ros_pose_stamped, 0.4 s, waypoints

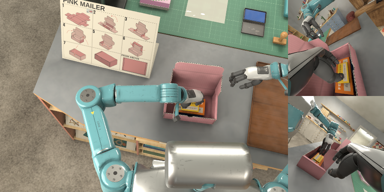R 521 -164 162, -13 43 -90, 1 90 43, 31, tips 15 24 124, 21 69 126, 4 69 125. L 443 5 85, 5 -2 -100, -47 88 -4, 34, tips 15 -22 124, 21 -72 125, 4 -71 126. Base. Camera -30 147 1283, 37 4 -93, 14 -99 1
right_pose: {position: {x: 0.5211, y: -0.1639, z: 0.1625}, orientation: {x: 0.008, y: -0.974, z: -0.219, w: 0.063}}
right_gripper: {position: 0.0305}
right_thumb: {thumb_x: 0.0150, thumb_y: 0.0240, thumb_z: 0.1243}
right_index: {index_x: 0.0213, index_y: 0.0695, index_z: 0.1256}
right_middle: {middle_x: 0.0037, middle_y: 0.0695, middle_z: 0.1255}
left_pose: {position: {x: 0.4432, y: 0.0045, z: 0.0846}, orientation: {x: -0.244, y: 0.969, z: -0.017, w: 0.020}}
left_gripper: {position: 0.0343}
left_thumb: {thumb_x: 0.0150, thumb_y: -0.0221, thumb_z: 0.1242}
left_index: {index_x: 0.0212, index_y: -0.0715, index_z: 0.1253}
left_middle: {middle_x: 0.0038, middle_y: -0.0714, middle_z: 0.1256}
base: {forward: 0.0000, left: 0.0000, turn_left: 0.000}

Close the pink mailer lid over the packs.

right_pose: {position: {x: 0.5684, y: -0.1255, z: 0.1605}, orientation: {x: 0.032, y: -0.979, z: -0.157, w: 0.129}}
right_gripper: {position: 0.0304}
right_thumb: {thumb_x: 0.0153, thumb_y: 0.0245, thumb_z: 0.1245}
right_index: {index_x: 0.0215, index_y: 0.0694, index_z: 0.1256}
right_middle: {middle_x: 0.0037, middle_y: 0.0698, middle_z: 0.1254}
left_pose: {position: {x: 0.4127, y: 0.0062, z: 0.1070}, orientation: {x: -0.145, y: 0.986, z: -0.063, w: 0.052}}
left_gripper: {position: 0.0344}
left_thumb: {thumb_x: 0.0152, thumb_y: -0.0215, thumb_z: 0.1239}
left_index: {index_x: 0.0212, index_y: -0.0708, index_z: 0.1255}
left_middle: {middle_x: 0.0038, middle_y: -0.0714, middle_z: 0.1258}
base: {forward: 0.0000, left: 0.0001, turn_left: 0.000}
